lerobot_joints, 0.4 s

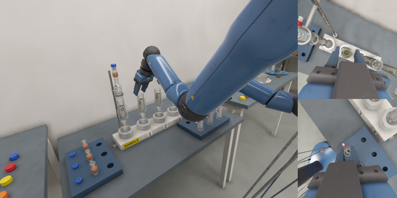R joints -2 -6 117 25 -94 -52, 446 -107 141, 25 43 -87, 87 -50 0, 22. L joints -13 31 92 -11 -95 19, 680 122 275, 49 9 -87, 17 -99 0, 48. Torso joints 655. Camera 41 509 533, 76 -53 -39, -60 -80 -9
{"right_j1.pos": -2.3, "right_j2.pos": -5.7, "right_j3.pos": 116.9, "right_j4.pos": 25.0, "right_j5.pos": -93.8, "right_j6.pos": -52.1, "right_grip.pos": 23, "left_j1.pos": -13.0, "left_j2.pos": 30.6, "left_j3.pos": 92.5, "left_j4.pos": -11.3, "left_j5.pos": -94.9, "left_j6.pos": 19.0, "left_grip.pos": 51, "t1.pos": 655.1}

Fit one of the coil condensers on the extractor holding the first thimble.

{"right_j1.pos": -3.1, "right_j2.pos": -4.1, "right_j3.pos": 120.8, "right_j4.pos": 24.6, "right_j5.pos": -98.1, "right_j6.pos": -48.3, "right_grip.pos": 12, "left_j1.pos": -10.5, "left_j2.pos": 29.2, "left_j3.pos": 97.3, "left_j4.pos": -10.3, "left_j5.pos": -98.7, "left_j6.pos": 17.1, "left_grip.pos": 51, "t1.pos": 655.1}
